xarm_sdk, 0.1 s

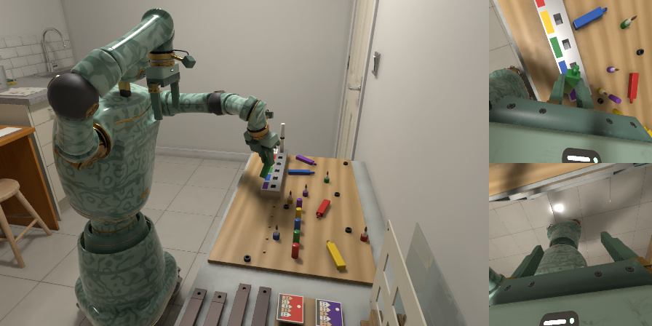R 378 -164 341, 0 0 -100, 0 -100 0, 110. L 644 10 124, 20 32 -93, 85 -52 1, 21. Base. Camera 762 -974 590, -18 88 -43, 98 20 -1
right.set_servo_cartesian([377.7, -164.3, 341.2, -180.0, 0.1, 0.0])
right.set_gripper_position(850)
left.set_servo_cartesian([643.9, 9.7, 123.7, 179.6, -22.0, 58.8])
left.set_gripper_position(165)
base.move(0.0, 0.0, 0.0)

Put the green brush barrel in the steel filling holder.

right.set_servo_cartesian([377.6, -164.6, 341.2, -180.0, 0.1, 0.0])
left.set_servo_cartesian([646.1, 23.1, 125.1, 179.6, -26.8, 50.8])
left.set_gripper_position(143)
base.move(0.0, -0.1, 0.0)
